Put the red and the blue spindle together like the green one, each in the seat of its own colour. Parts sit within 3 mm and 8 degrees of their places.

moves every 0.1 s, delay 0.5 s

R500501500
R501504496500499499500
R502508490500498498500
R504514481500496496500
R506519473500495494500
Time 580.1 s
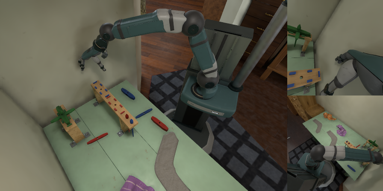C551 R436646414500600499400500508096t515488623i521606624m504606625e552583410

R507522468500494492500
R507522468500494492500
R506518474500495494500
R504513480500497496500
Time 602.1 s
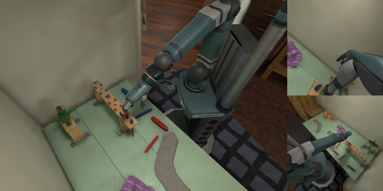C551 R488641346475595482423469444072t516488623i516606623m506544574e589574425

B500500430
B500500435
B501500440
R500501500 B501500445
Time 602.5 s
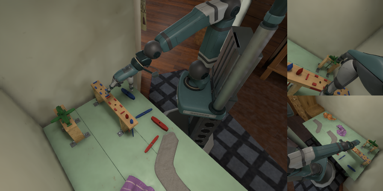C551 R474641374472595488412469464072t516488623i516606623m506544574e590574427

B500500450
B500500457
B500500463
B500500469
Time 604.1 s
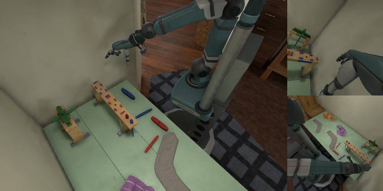C551 R468641427470595500405470503072t516488623i516606623m506544574e595574428

B431503459
B432503460
B436502463
B441502466
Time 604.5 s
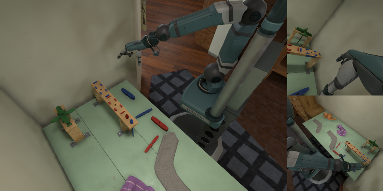C551 R486641425470595503405469511072t516488623i516606623m506544574e611574416

B449502469
B458501475
B469501483
B481501490
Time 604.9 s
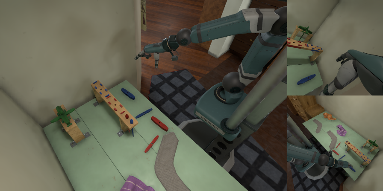C551 R509641420470595507407469522072t516488623i516606623m506544574e632574397

R499501500
hold
hold
hold
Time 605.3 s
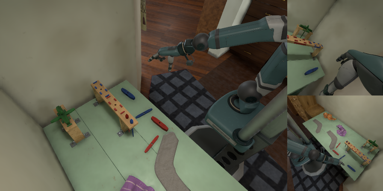C551 R525641415471595509410469530072t516488623i516606623m506544574e647574380

hold
hold
B500500500
hold
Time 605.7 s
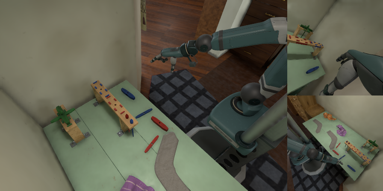C551 R527641413471595509410469531072t516488623i516606623m506544574e650574376

hold
hold
hold
hold
hold
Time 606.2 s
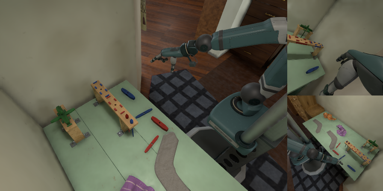C551 R528641414471595509410469531072t516488623i516606623m506544574e650574376

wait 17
R500502499t500502501i500498501
R500509493502497499500t499517502i499482502
R501519485505492498500
R501530475509487497500t500512500
R501537468511484497500t500505500i500490500
R501541463512481496500i500489500
R501543460513480496500t500502498
R501543459513479496500t500507499i500496500
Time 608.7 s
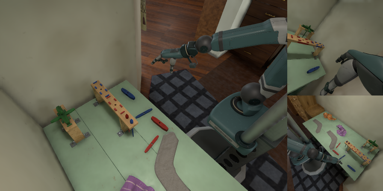C551 R528643412471595510409470527060t515495624i515595626m506544574e650574377

R501543458513479496500t500509500i500498500
R502542457513478496500t500501500
R502542456513477496500t500502500i501494499m500500499
R502542456514477496500t500503500i501500500m500500499
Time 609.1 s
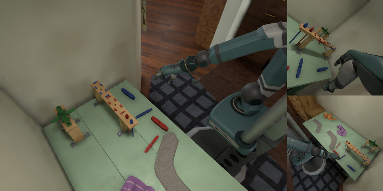C551 R528658399473594519404472500043t515504625i515580626m506544574e647573378

R502542457514477497500i500501500m500499500
R502541459513478497500t500505500m500500501
R502538462511480497500t500502500i500498500m500500501
R502531473507486498500t500506499i500493499m500500498
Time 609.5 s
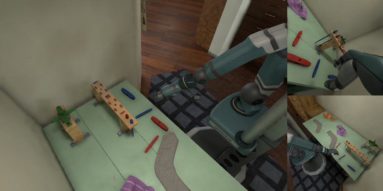C551 R529675384471591529408481466035t515510625i515577626m506544574e637573379

R502523484504492499500t500501500i500501500m500500499
R501512492m500501500
R500505496500499500500m500500501
hold
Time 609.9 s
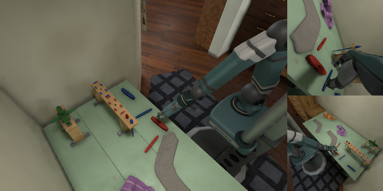C551 R529691368465586536423495437030t515515625i515577625m506543574e622576377

hold
hold
hold
R500509500t500506500i500495500
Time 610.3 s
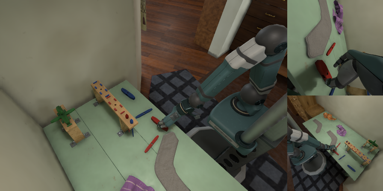C551 R529699362462585537430500429029t515516625i515577625m506544574e613578374

R500517500
R500520500t500506500i500495500
R500517500t500505500i500495500
R501511500t500505500i500495500
Rt500505500i500495500
Rt500505500i500494500
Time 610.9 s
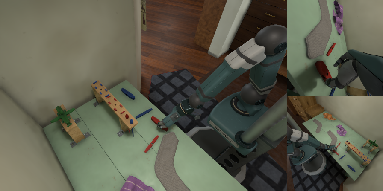C551 R529700362462585537430500429028t515517625i515577626m506543574e612579373

Rt500505500i500494500
Rt500505500i500494500
Rt500501499i500498499
Rt500505498i501494498m500500499
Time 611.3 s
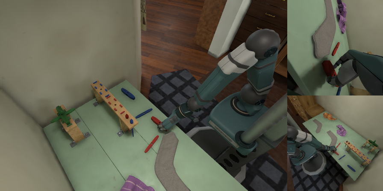C551 R529707362462585537430500429018t515524625i515570626m506543574e606582372

R500497500t500510497i501490497m500500497
R500487500t501513497i502489497
R498475502m500500497
R494463506500502500500i502489497m500500497
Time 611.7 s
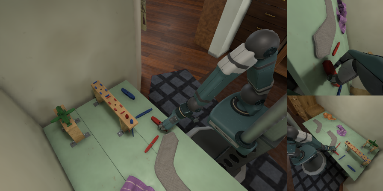C551 R529707362462585537430500429011t515528625i515565626m506543574e606582372

R486456509500503500500m500500497
R476455511500504500500m500500497
R466458511500504499500
R459462509500503499500m500500497
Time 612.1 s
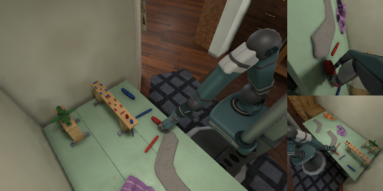C551 R529704362462585537430500429009t515529624i515563625m506543572e608581373

R455465507500503500500
R453468506m500500497
R451470504500502501500
R450472502
